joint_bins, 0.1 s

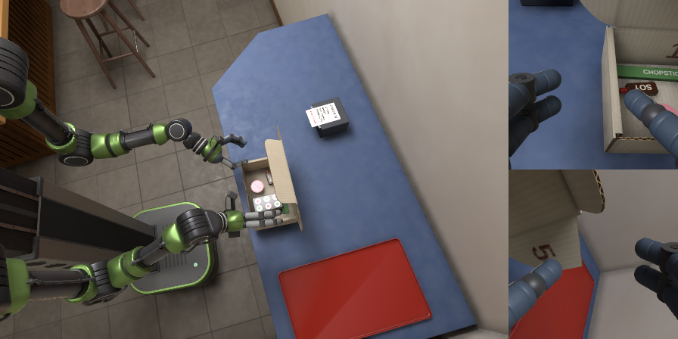R joints -13 -3 119 0 -78 25, 615 -133 251, 97 -4 -24, 22 -28 93, 56, tips 0 -33 145, 12 40 146, -12 40 146. L joints 0 -14 107 56 -53 45, 557 145 120, 85 -2 -52, -4 -100 -2, 49, tips 0 34 146, 12 -33 147, -12 -33 147. Torso joints 748. Base. Camera 607 -314 1137, -2 35 -93, 98 -18 -9

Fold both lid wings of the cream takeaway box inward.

147 141 117 157 110 131 106 128 128 128 128 130 128 128 130 128 140 142 124 125 101 121 95 128 127 128 128 130 128 128 130 128 128 128 128 128
